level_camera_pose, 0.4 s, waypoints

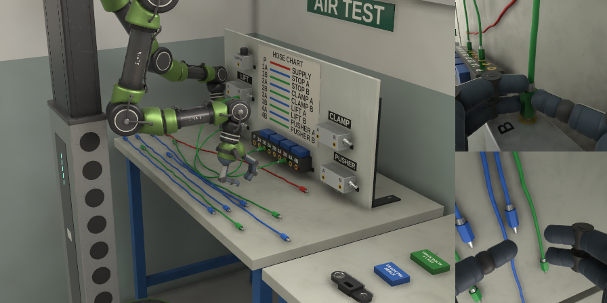R 42 850 1979, 35 94 5, 83 -33 45, 24, tips 0 -21 129, 12 20 131, -12 20 131. L -3 871 2579, 32 57 -75, -24 82 52, 4, tips 0 9 125, 12 -11 130, -12 -14 132. Base. Camera 1776, 0 35 94, 100 1 0
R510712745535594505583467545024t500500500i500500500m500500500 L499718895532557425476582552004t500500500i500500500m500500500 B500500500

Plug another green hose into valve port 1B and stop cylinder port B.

Rm500501500 L503717897532558425477582553000t500487492i500514492m500517489
